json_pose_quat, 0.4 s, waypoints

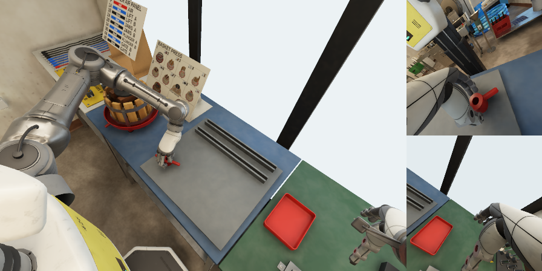R 558 -361 305, 0 0 -100, 100 0 0, 104, tips 9 -10 133, 25 112 135, 7 113 135, -11 113 131. L 449 262 45, 0 0 -100, 93 38 0, 49, tips 13 -18 134, 26 -83 135, 7 -83 135, -11 -43 71. Base. Camera 211 -175 782, 47 44 -77, 71 -70 3
{"right": {"position": [0.558, -0.361, 0.305], "rotation": [0.001, -0.707, -0.707, 0.001], "gripper": 0.104, "thumb": [0.009, -0.010, 0.133], "index": [0.025, 0.112, 0.135], "middle": [0.007, 0.113, 0.135], "ring": [-0.011, 0.113, 0.131]}, "left": {"position": [0.449, 0.262, 0.045], "rotation": [0.001, -0.558, -0.830, 0.001], "gripper": 0.049, "thumb": [0.013, -0.018, 0.134], "index": [0.026, -0.083, 0.135], "middle": [0.007, -0.083, 0.135], "ring": [-0.011, -0.043, 0.071]}, "base": [0.000, 0.000, 0.000]}

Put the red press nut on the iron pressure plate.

{"left": {"position": [0.448, 0.262, 0.037], "rotation": [0.000, -0.559, -0.829, 0.000], "gripper": 0.036, "thumb": [0.014, -0.023, 0.134], "index": [0.026, -0.075, 0.135], "middle": [0.007, -0.075, 0.135], "ring": [-0.011, -0.044, 0.071]}}
